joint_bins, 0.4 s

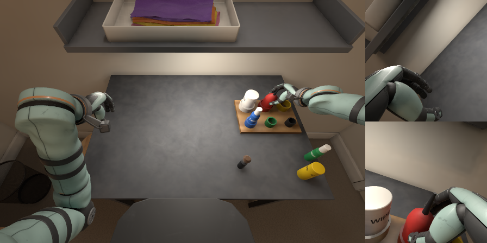R joints 52 75 -75 87 50 -15 85, 570 -368 88, 19 41 -89, 96 -25 9, 34, tips 13 13 104, 17 60 105, 4 60 105. L joints 20 8 0 144 69 -154 75, 396 213 220, 7 0 -100, -100 1 -7, 29, tips 13 -19 104, 18 -60 105, 3 -60 105. Torso joints 253. Base. Head 0 52. Camera 126 -1 624, 52 0 -85, 0 -100 0

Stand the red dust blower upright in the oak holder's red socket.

189 123 42 113 193 155 95 60 128 128 128 128 128 128 128 128 128 128 128 128 128 128 128 128 91 128 128 128 128 128 128 128 128 128 128 128 128 128 128 128
